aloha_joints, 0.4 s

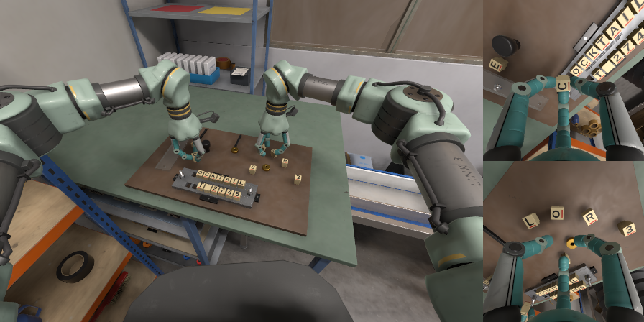R joints 95 22 -96 72 -117 104 13, 599 -131 986, 0 2 -100, -100 -7 0, 38, tips 0 -27 147, 23 14 147, -23 14 147. L joints 96 25 -96 81 -114 104 -109, 567 123 1001, -2 -5 -100, -67 -74 5, 18, tips 0 19 147, 17 -11 146, -10 -6 146. Torso joints 388. Base. Head -3 45. Camera 110 -5 1425, 70 -4 -71, -6 -100 0
[1.683, 0.443, -1.675, 1.418, -1.992, 1.808, -1.909, 0.13, 0.000, 0.019, 0.147, 0.017, -0.011, 0.146, -0.010, -0.006, 0.146, 1.651, 0.388, -1.679, 1.259, -2.037, 1.813, 0.225, 0.27, 0.000, -0.027, 0.147, 0.023, 0.014, 0.147, -0.023, 0.014, 0.147, 0.388, 0.000, 0.000, 0.000, -0.060, 0.782]

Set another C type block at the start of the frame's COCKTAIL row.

[1.692, 0.506, -1.737, 1.514, -1.931, 1.713, -2.506, 0.02, 0.000, 0.016, 0.146, 0.015, -0.008, 0.144, -0.008, -0.005, 0.145, 1.637, 0.349, -1.716, 1.055, -2.027, 1.799, 0.084, 0.27, 0.000, -0.027, 0.147, 0.023, 0.013, 0.147, -0.024, 0.014, 0.147, 0.388, 0.000, 0.000, 0.000, -0.059, 0.782]
